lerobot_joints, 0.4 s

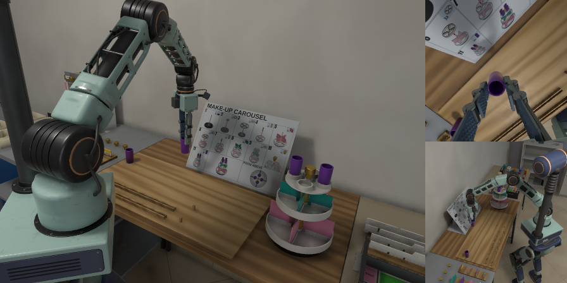R joints -51 46 10 76 -9 58 48, 354 502 176, 1 0 -100, 26 -97 0, 32. Torso joints 368. Base. Camera 159 -562 639, 25 88 -40, 97 -26 5
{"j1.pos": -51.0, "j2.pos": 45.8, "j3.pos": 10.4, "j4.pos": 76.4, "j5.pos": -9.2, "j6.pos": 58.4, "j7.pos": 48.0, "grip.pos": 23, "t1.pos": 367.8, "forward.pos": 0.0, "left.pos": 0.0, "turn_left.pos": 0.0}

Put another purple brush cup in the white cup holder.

{"j1.pos": -41.7, "j2.pos": 40.2, "j3.pos": 9.9, "j4.pos": 81.0, "j5.pos": -8.3, "j6.pos": 59.6, "j7.pos": 39.3, "grip.pos": 0, "t1.pos": 367.8, "forward.pos": 0.0, "left.pos": 0.0, "turn_left.pos": 0.0}
